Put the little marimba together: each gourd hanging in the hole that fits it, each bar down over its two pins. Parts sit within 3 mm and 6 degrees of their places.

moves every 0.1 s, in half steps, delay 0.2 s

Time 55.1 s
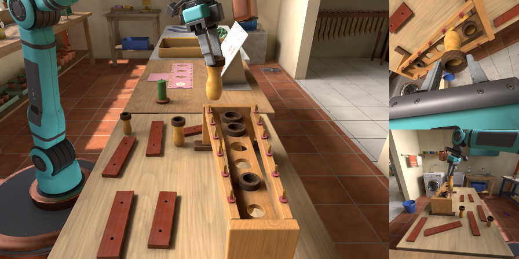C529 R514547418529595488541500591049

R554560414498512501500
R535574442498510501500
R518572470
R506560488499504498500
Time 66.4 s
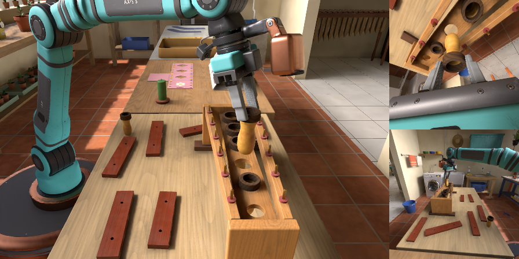C529 R527565380527594481555501583044

hold
R497518502500500497500
R495542504
R495572504
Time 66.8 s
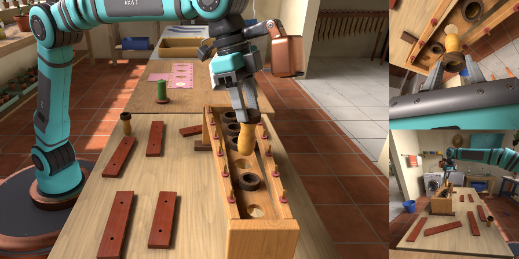C529 R527565380527594481556501583044

R495590504
R497604502
R497606502
R497590502
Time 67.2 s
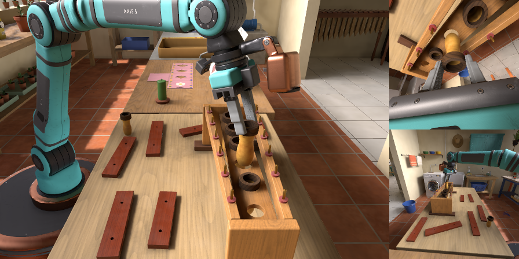C529 R526576380528594481556500583044

R497570502
R497546502
R497528502
R497516502
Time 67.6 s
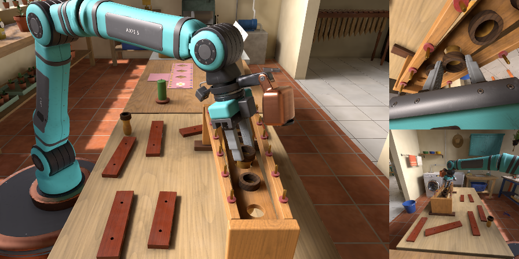C529 R526590380529594481556500583044

hold
hold
R498500501
hold
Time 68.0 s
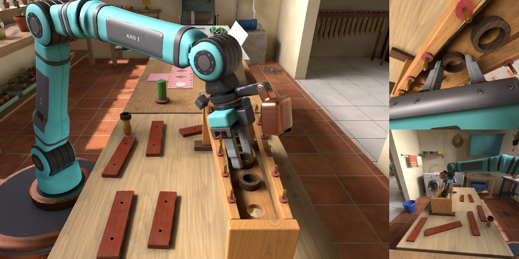C529 R526593380529594481556500583044

hold
R498500501500502500512
hold
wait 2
R494486505
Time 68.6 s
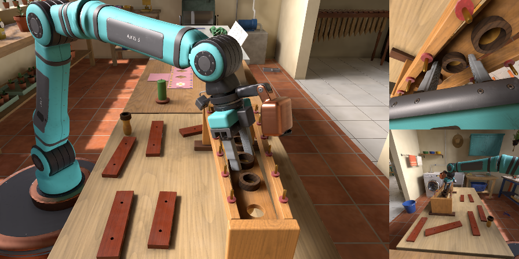C529 R526593380528594481556500583056

R489466508
R479440515500498500500
R470414524
R455402540500496500500
